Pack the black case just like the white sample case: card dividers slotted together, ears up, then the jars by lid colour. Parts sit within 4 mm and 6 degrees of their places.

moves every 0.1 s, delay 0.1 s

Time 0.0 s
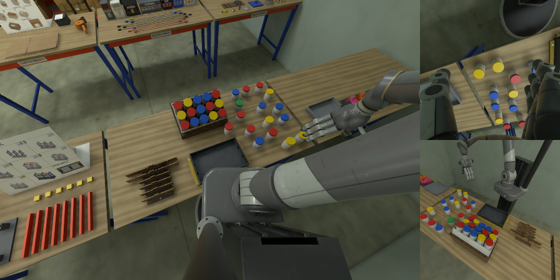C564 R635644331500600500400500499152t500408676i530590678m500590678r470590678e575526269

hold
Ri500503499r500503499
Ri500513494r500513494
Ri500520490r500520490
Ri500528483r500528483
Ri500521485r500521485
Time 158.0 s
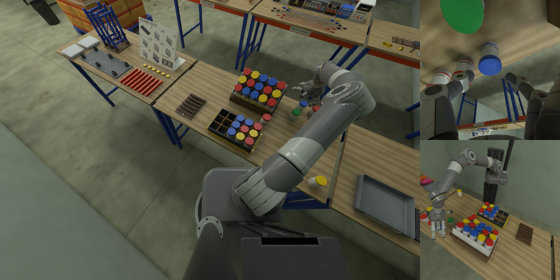C564 R667686422530594517460496591062t500457676i530625657m500542678r470625657e607586327

R499513501
R499515501t500504500m500496500
R500513501t500506500m500494500
R500509501i500498502m500492499r500498502
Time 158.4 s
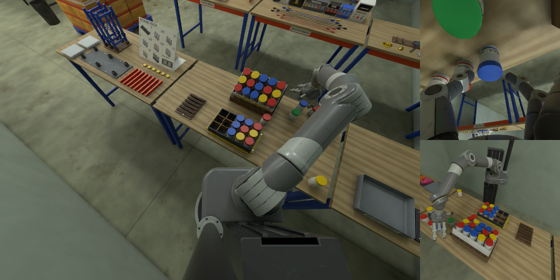C564 R666691422530594517460496591061t500457676i530625657m500541678r470625657e607589328

R500505500t500502500i500500499m500498500r500499500
Ri500500499m500496500
Rt500505499i500499500m500493499r500499500
Rt500512498i500497503m500482496r500496503
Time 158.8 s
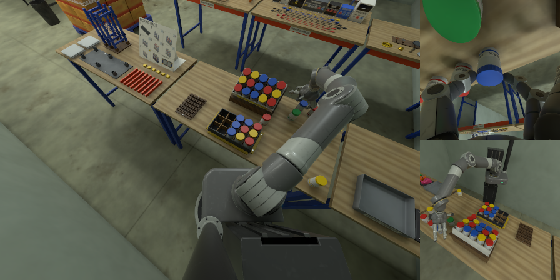C564 R667694423530594517460496591052t500461676i530623658m500536678r470623658e607591328

Rt500519495i500495504m500473491r500495504
Rt500519495i500492506m500472491r500493505
R500499500t500520495i500492506m500471491r500492506
R499493500i500492506r500492505
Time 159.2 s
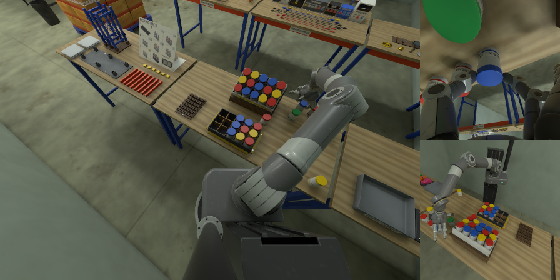C564 R667694423530594517460496591047t500463675i530618662m500533677r470618661e607591328

R499484500i500492505r500493505
R499470499i500492505r500493504
R497458499i500492505r500495504
R494450498i500493504r500495504
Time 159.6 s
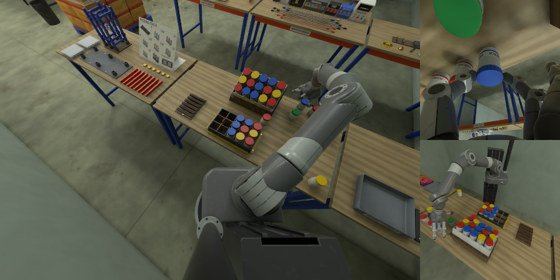C564 R666687422530594517460496591047t500463675i530608668m500534677r470609667e606586327

R491448497i500493504r500495503e494470488
R486448495i500494504r500492504e493469487
R481450492i500494503r500492504
R472455490i500494503
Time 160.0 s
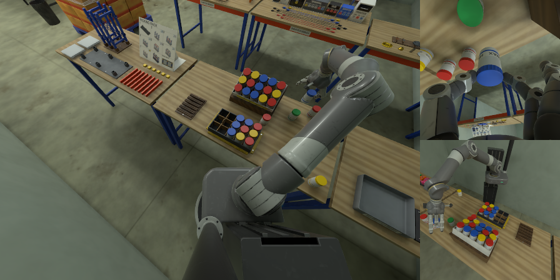C564 R662665421530594518460496591047t500463675i530600673m500534677r470602672e603572322

R464461488500502500500r500496503
R457474485r500496502
R452485483499503501500
R450493482e480472485
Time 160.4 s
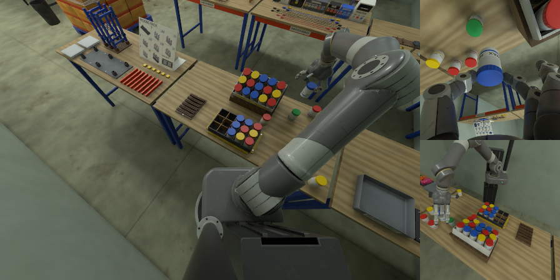C564 R647648416531593518461495592047t500463675i530595676m500534677r470596675e595555314

R449498483499502501500e480475486
R449500482499502501500e478477488
R448500482499502500500e476479489
R448500482499502500500
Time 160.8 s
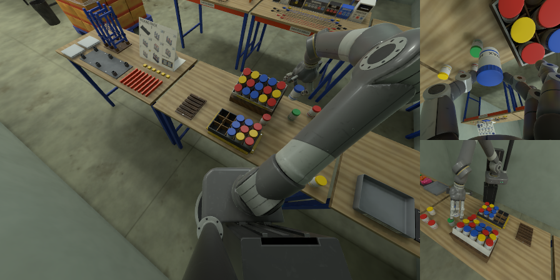C564 R624647408531594517464495593047t500463675i530595676m500534677r470594676e585542308

R448499482499502501500
R448499482499502501500
R449500483
R449500483500502501500
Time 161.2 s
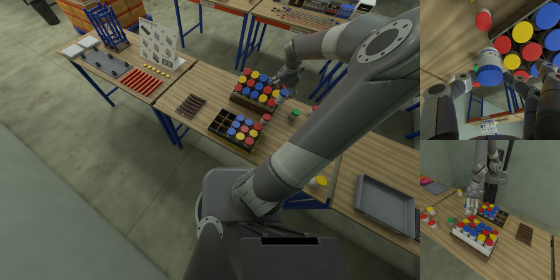C564 R601647400532594515467496594047t500463675i530595676m500534677r470594676e573534303

R449500482e480489491
R449499482499502500500e481491492
R449499482499502500500
R449500483
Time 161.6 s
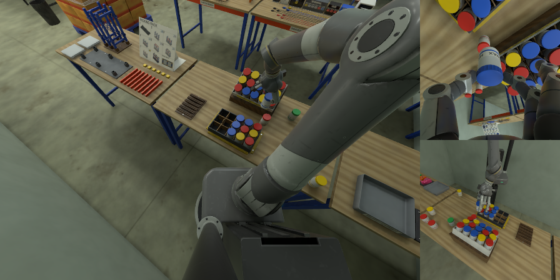C564 R578647392532594515470495595047t500463675i530595676m500534677r470594676e563528299

R449500482499502501500
R449499482499502501500
R449500483500502500500
R449502483500502500500
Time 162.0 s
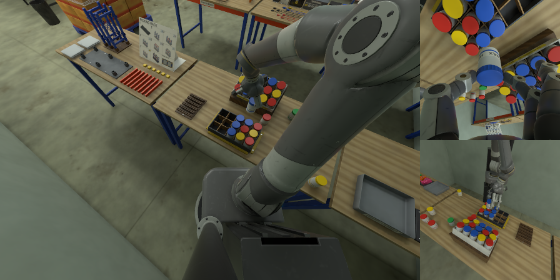C564 R555647383532594514472496596047t500463675i530595676m500534677r470594676e553525295

R449505482499502501500e491500505
R452512483499502501500
R456520485
R463527488500501500500
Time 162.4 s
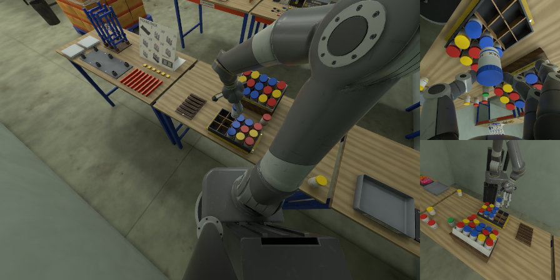C564 R533650376533594513475496597047t500463675i530595676m500534677r470594676e548525298

R473532491
R484534494
R491532496
R496523498500500501500
